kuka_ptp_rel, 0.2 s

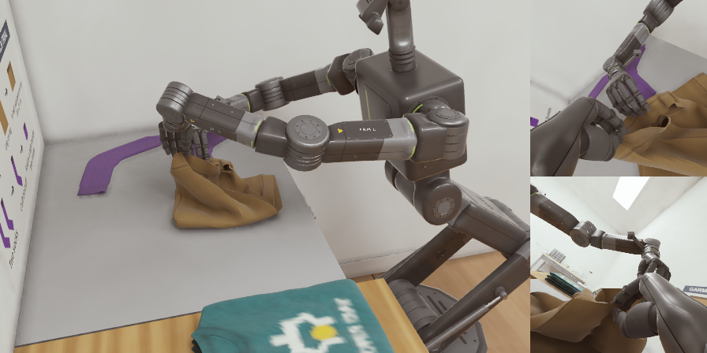R joints 66 46 -59 72 163 -66 -94, 556 -139 907, 6 85 -53, 4 52 85, 0, tips 17 50 120, 24 61 127, 5 58 126, -13 51 122, -27 52 109. L joints 103 -2 -67 36 105 -84 -55, 609 -69 978, 0 -3 -100, 6 100 -3, 0, tips 15 -53 119, 23 -57 125, 3 -55 125, -13 -52 121, -27 -53 109. Torso joints 190. Base. Camera 799 1396 1746, -22 -84 -50, -96 29 -5

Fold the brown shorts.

R: PTP_REL {A1 -0.11, A2 -0.17, A3 0.02, A4 -0.23, A5 -0.06, A6 -0.09, A7 -0.15}
R: SET_thumb({thumb_x -1.2, thumb_y -3.5, thumb_z 4.2})
R: SET_index({index_x 0.4, index_y 3.2, index_z 2.2})
R: SET_middle({middle_x -0.5, middle_y 1.6, middle_z 1.2})
R: SET_little({little_x 0.0, little_y 1.0, little_z 0.0})
